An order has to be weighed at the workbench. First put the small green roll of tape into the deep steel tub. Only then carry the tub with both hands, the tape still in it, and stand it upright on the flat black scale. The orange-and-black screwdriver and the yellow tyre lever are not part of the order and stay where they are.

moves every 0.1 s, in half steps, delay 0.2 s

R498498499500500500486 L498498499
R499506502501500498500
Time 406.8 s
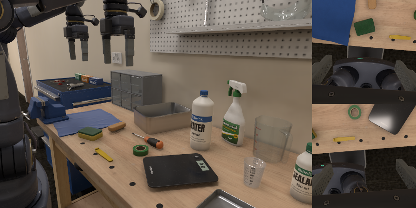C515 R472513406500600500568500427110e412482364 L422514462500600500568500426110e350485455

R501518506502498497500
R505538511505494496500
R508558517508492496500
R512574522510490492500
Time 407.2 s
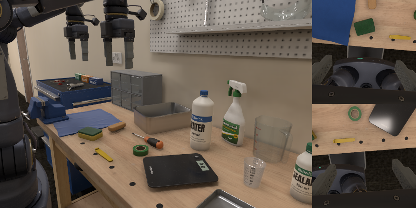C515 R473516407501600501569500427096e412482363 L422514462500600500568500426110e350485455

R515584524512488489500
R516590527514486490500e508502474
R517590528514486490500
R516590530514488490500
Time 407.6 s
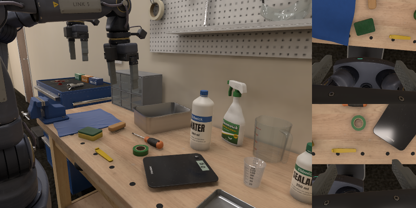C515 R476533412506599509574501433096e413482356 L422514462500600500568500426110e350485455

R516592530514488490500
R516592530514488490500
R517592528514486490500
R517588528515486488500
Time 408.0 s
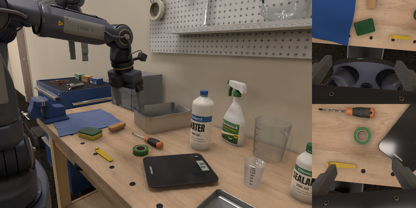C515 R480553418511598519580502441096e416483354 L422514462500600500568500426110e350485455

R516590530515488488500
R516584527512488489500
R514578526511490491500
R511560519510492492500
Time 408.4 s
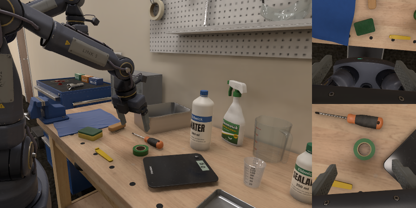C515 R483573425516594530586501449096e419483361 L422514462500600500568500426110e350485455

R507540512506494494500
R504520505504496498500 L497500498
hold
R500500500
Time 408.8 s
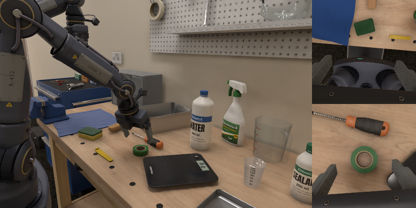C515 R486584428519592535589500454096e424484368 L422514462500600500568500426110e350485455

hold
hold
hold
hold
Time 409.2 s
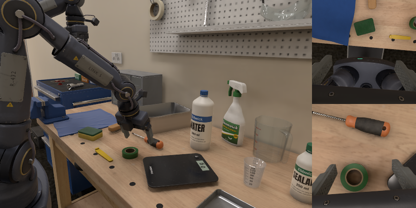C515 R486585429518591536589500454096e425484369 L422514462500600500568500426110e350485455

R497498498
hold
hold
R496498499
